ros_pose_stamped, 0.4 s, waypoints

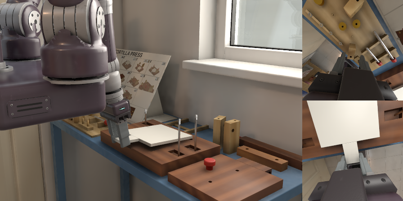R 261 -13 63, 17 -2 -98, 0 -100 2, 40. L 315 387 92, 0 0 -100, 62 -79 0, 44. Base. Camera -213 -820 409, 57 79 -24, 81 -59 -1
right_pose: {position: {x: 0.2606, y: -0.0128, z: 0.0628}, orientation: {x: 0.996, y: 0.001, z: 0.088, w: 0.012}}
right_gripper: {position: 0.0397}
left_pose: {position: {x: 0.3153, y: 0.3869, z: 0.0918}, orientation: {x: 0.945, y: 0.327, z: -0.002, w: 0.002}}
left_gripper: {position: 0.0440}
base: {forward: 0.0000, left: 0.0000, turn_left: 0.000}

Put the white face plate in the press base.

right_pose: {position: {x: 0.2609, y: -0.0118, z: 0.0568}, orientation: {x: 0.993, y: 0.004, z: 0.114, w: 0.008}}
right_gripper: {position: 0.0302}
left_pose: {position: {x: 0.3149, y: 0.3866, z: 0.0919}, orientation: {x: 0.945, y: 0.327, z: -0.002, w: 0.002}}
